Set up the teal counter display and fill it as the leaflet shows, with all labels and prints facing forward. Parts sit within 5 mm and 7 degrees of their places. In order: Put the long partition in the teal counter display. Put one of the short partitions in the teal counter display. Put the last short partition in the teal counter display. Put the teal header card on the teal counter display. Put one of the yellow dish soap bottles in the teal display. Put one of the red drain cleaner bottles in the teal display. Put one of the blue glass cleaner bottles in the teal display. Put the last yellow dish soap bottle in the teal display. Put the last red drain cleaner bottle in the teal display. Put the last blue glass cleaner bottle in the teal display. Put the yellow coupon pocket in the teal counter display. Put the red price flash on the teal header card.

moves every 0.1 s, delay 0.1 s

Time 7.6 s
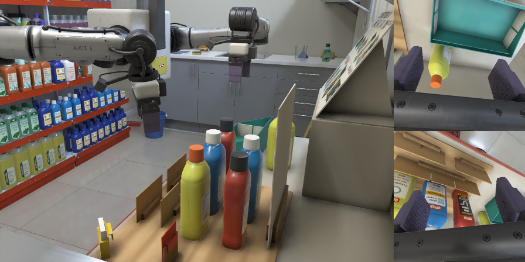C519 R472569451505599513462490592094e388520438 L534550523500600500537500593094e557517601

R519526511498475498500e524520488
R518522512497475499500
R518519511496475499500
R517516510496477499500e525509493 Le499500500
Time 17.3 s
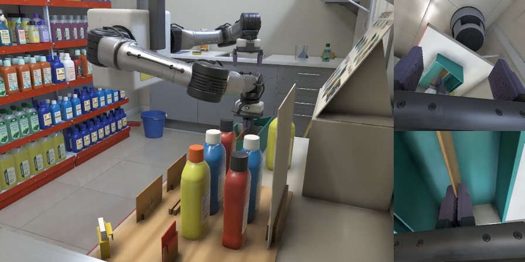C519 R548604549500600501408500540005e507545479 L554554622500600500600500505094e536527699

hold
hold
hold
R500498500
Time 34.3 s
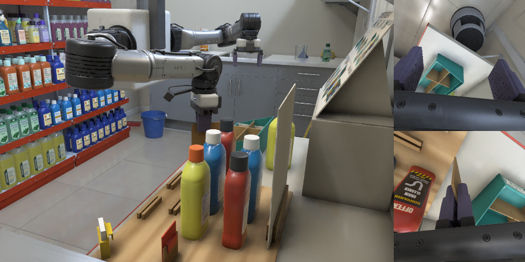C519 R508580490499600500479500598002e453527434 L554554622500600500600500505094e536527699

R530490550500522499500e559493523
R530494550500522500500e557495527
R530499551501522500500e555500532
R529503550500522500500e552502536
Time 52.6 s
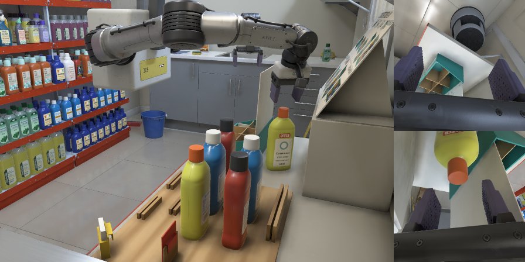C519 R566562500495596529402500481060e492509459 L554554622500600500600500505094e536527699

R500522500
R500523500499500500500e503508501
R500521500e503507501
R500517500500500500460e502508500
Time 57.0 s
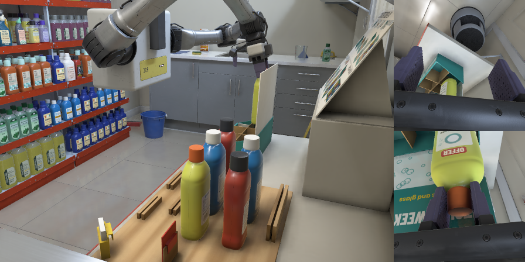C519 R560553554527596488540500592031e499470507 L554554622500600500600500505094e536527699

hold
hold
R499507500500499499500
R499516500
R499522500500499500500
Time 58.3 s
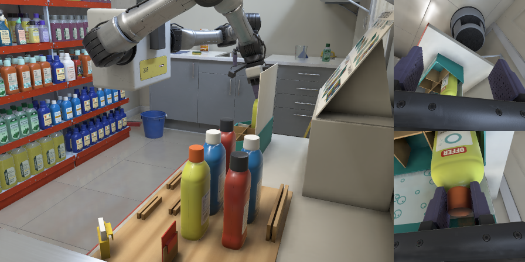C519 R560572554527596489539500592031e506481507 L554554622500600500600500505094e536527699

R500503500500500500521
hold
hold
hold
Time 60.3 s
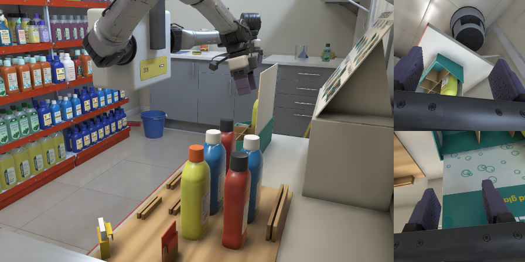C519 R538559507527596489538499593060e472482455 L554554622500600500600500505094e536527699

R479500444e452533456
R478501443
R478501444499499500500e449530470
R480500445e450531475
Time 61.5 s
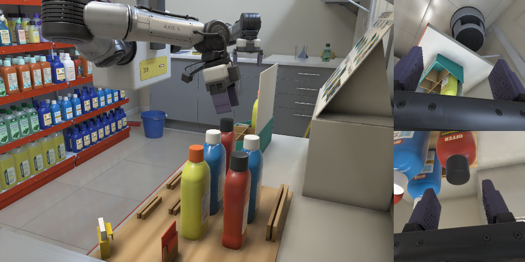C519 R520559461527596489537500593060e433504433 L554554622500600500600500505094e536527699

R500517501
R500522500
R500522500e503515497
R500521500
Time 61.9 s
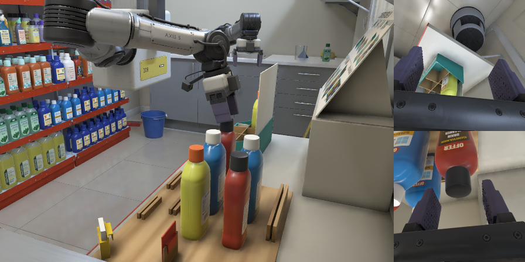C519 R520567461527596489537500593060e435508432 L554554622500600500600500505094e536527699

R500518500500500501500
R500510500
hold
hold
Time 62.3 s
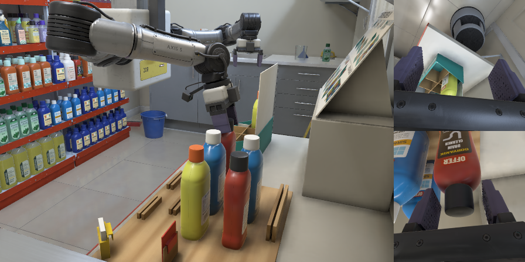C519 R520572461526596489537501593060e436510432 L554554622500600500600500505094e536527699

R499500500500500500460
R500500500500500500460
R500500500500500500460
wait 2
R500500500500500500460
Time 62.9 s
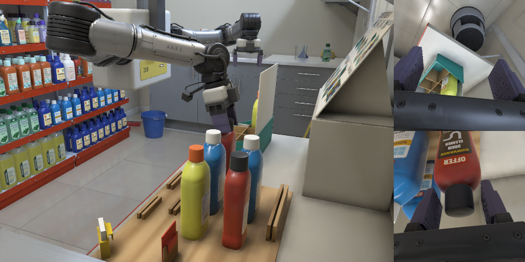C519 R520572461526596489537501593048e436511432 L554554622500600500600500505094e536527699

R500500500500500500460
R500500500500500500463
R500498501
R502491505
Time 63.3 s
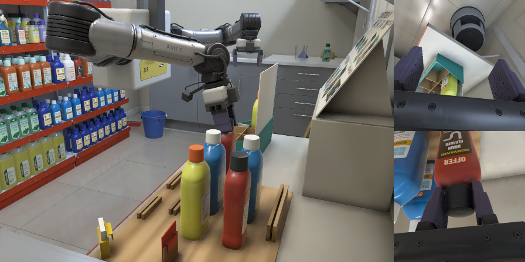C519 R520572461526596489537501593036e436511432 L554554622500600500600500505094e536527699

R505482511
R509474523
R512469534500501499500
R514468541e529475512
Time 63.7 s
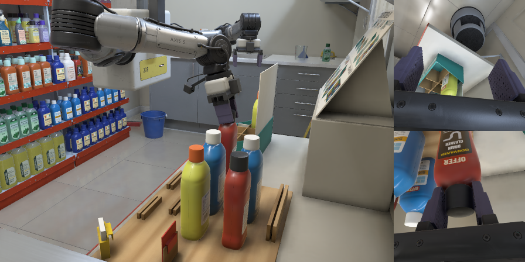C519 R522564468526596489537501593036e442505434 L554554622500600500600500505094e536527699

R514468542e530472515
R514468541e530475516
R514469542e531475519
R516475544e534476522
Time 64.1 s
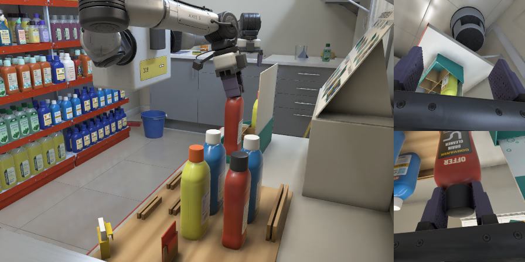C519 R528551487526596489538500592036e456494441 L554554622500600500600500505094e536527699

R518482546500501500500e537478526
R520492548e541483529
R521499549e542487531
R521503549500500499500e542491534
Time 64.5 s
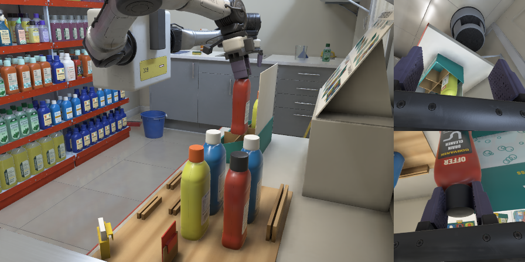C519 R536545507526596488539501592036e473486454 L554554622500600500600500505094e536527699

R521506548e540495535
R523510545e539500536
R524513541501501500500e536504535
R520514529e527506527
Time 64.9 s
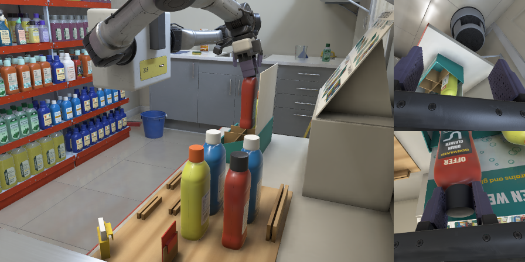C519 R546549527526596488539500592036e490486469 L554554622500600500600500505094e536527699

R514512517
R507506506
R502501501
hold
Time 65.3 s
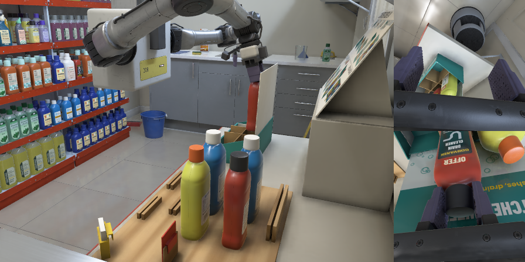C519 R551553534526596489540500592036e495488474 L554554622500600500600500505094e536527699

hold
R500508499
R500517499499501500500
R500523499
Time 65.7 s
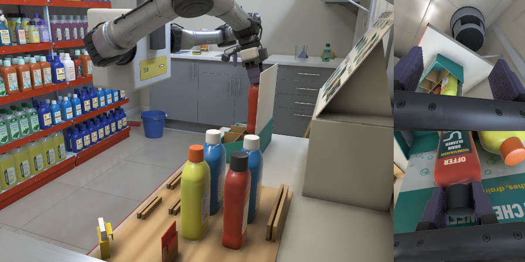C519 R551557534526596488540500591036e496490474 L554554622500600500600500505094e536527699

R500524500
R500525500
R500524500e506511502
R500519500e505508502
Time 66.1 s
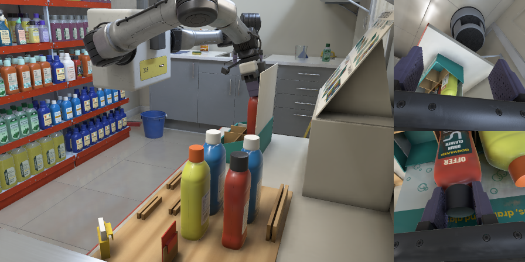C519 R551568534526596488541501591036e499495474 L554554622500600500600500505094e536527699

R500512500e503505501
R500507500
R500505500
R500502500
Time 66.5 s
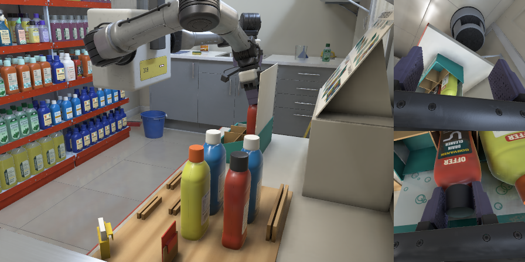C519 R551573534526596488541501591036e500497475 L554554622500600500600500505094e536527699

R500502500500500500516
hold
hold
hold
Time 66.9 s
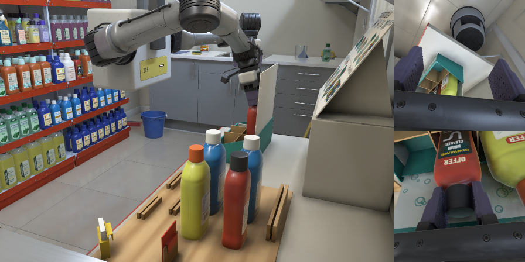C519 R551573534526596488541501591042e500498475 L554554622500600500600500505094e536527699

hold
hold
R500499499
R500489499
R499478499500500500508
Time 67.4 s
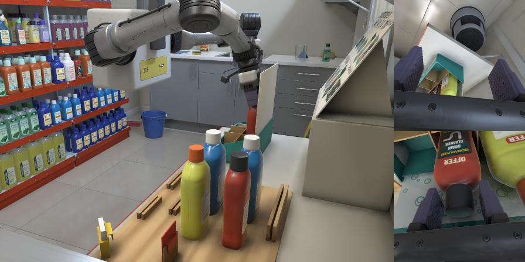C519 R551573534526596488541501591052e500497474 L554554622500600500600500505094e536527699

R496471495
R491470488
R483480473500499500500e474486476
R476493458e465494464
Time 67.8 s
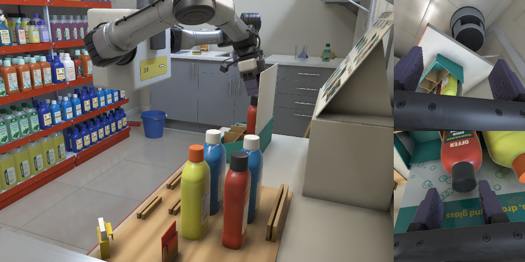C519 R548560530527596488540500591056e492490468 L554554622500600500600500505094e536527699

R474499450e460501459
R476500447e457505460
R478500447500499500500e455507463
R479500447e453509466
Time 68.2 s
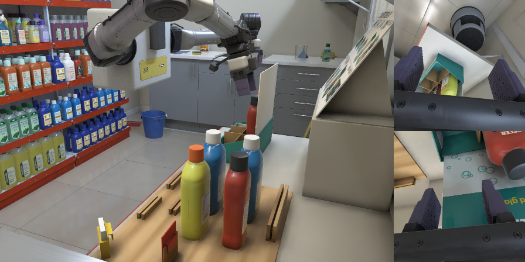C519 R538560508527596488540500592060e473492451 L554554622500600500600500505094e536527699

R480499447e452511470
R480500447e451513473
R480499447e450514476
R480499446500499500500e452516481
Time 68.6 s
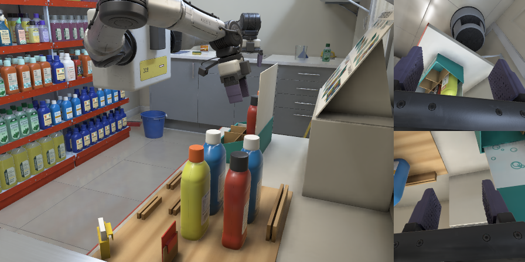C519 R529559485527596489539500592060e452498439 L554554622500600500600500505094e536527699

R480500447e452518484
R480500447e454519487
R480500447e458519491
R480499446499499500500e460518494
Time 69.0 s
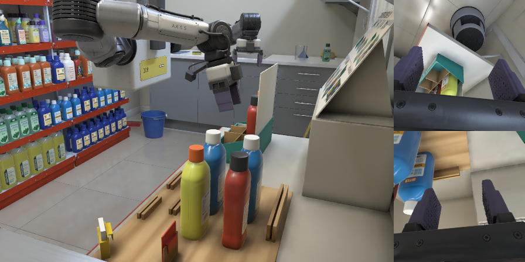C519 R520559462527596490538499593060e431506433 L554553622500600500600500505094e536527699

R480499448
R481499452
R486499463
R491500476
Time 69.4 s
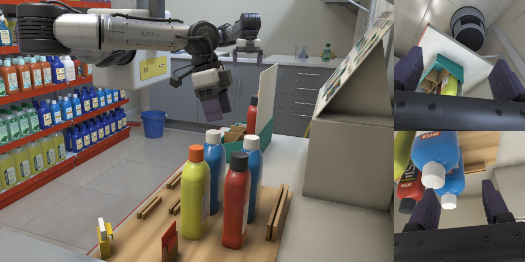C519 R512559440527596489537500593060e418513431 L554554622500600500600500505094e536527699

R496500488
hold
hold
hold
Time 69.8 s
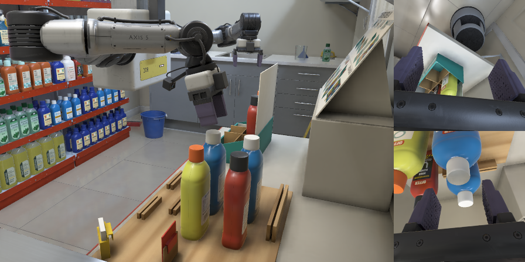C519 R510559436527596489537500593060e416514432 L554554622500600500600500505094e536527699

R500508500
R500517500
R500522501
R500523501
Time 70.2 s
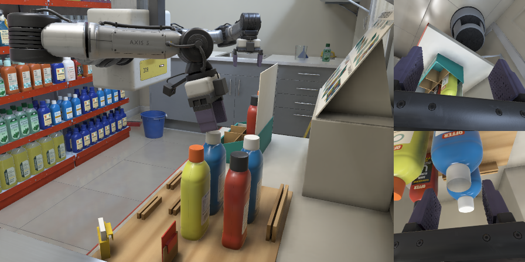C519 R510565436527596489537500593060e416516431 L554554622500600500600500505094e536527699

R500521500
R500517500
R500510500
hold
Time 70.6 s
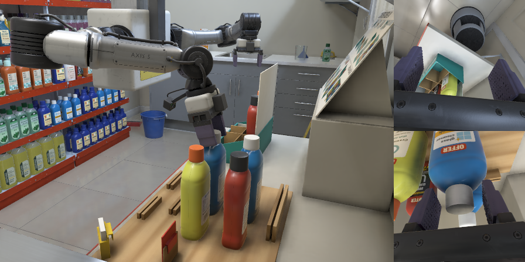C519 R510572436527596489537500593060e417517431 L554554622500600500600500505094e536527699

hold
R500500500500500500460
R500500500500500500460
R500500500500500500460
hold
R500500500500500500460
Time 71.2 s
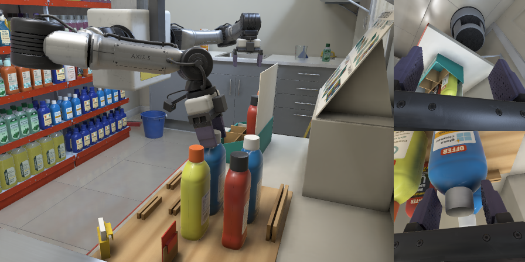C519 R510572436527596489537500593048e417517431 L554554622500600500600500505094e536527699

R500500500500500500460
R500500500500500500460
hold
R500498501
R502492507
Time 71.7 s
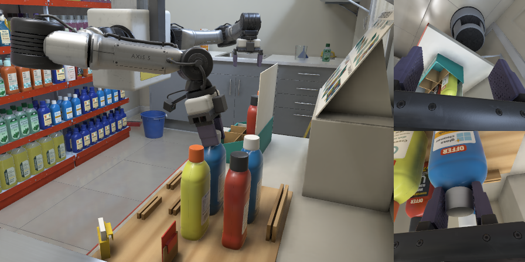C519 R510572436527596489537500593035e417517431 L554554622500600500600500505094e536527699

R505485515
R512479528
R516476541500501500500
R518475548
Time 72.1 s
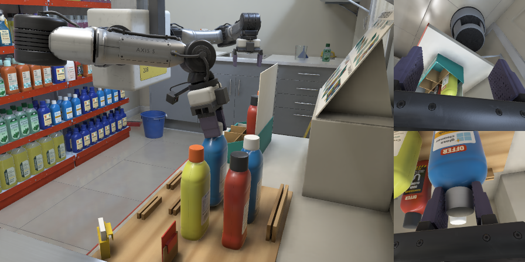C519 R513566445527596489537500593035e423513431 L554554622500600500600500505094e536527699

R518477549
R518478549e536476507
R519478549e538474510
R519478549500501499500e539474513
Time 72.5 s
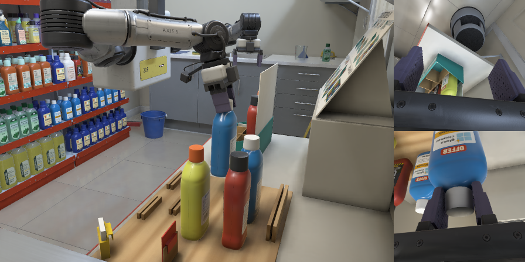C519 R521557467526596489538500593035e439503434 L554554622500600500600500505094e536527699

R518478549e540475516
R518477549e541474520
R518479549500500500500e541477522
R519484550e542478526
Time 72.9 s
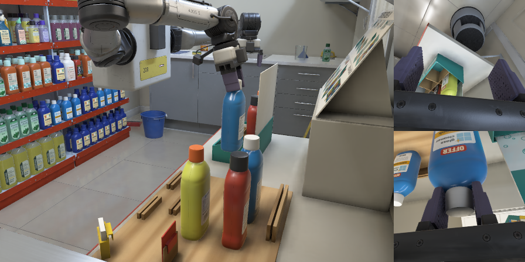C519 R529548488527596489539500592035e457493442 L554554622500600500600500505094e536527699

R520492550500501500500e543481529
R523502547e544488530
R524510542e542496529
R519516526e530503519
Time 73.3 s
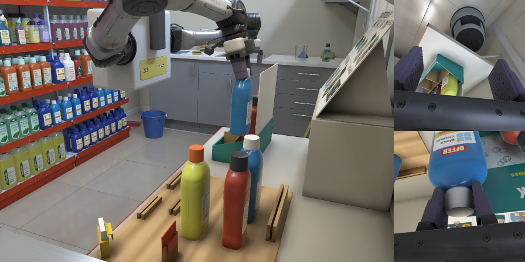C519 R538547509526596489540500592035e476488455 L554554622500600500600500505094e536527699

R511517510e517507509
R504511500e507505503
R501503498
R501498499
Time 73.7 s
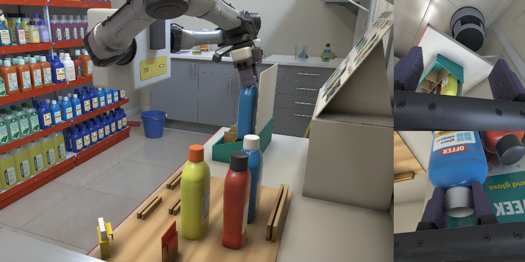C519 R542553514526596488540500592035e481490457 L554554622500600500600500505094e536527699

hold
hold
hold
R500507500
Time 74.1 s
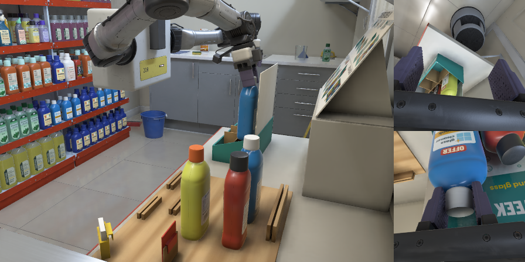C519 R542553514526596489540500592035e481490457 L554554622500600500600500505094e536527699

R501516500499500499500
R500522500
R500524500
R500525500
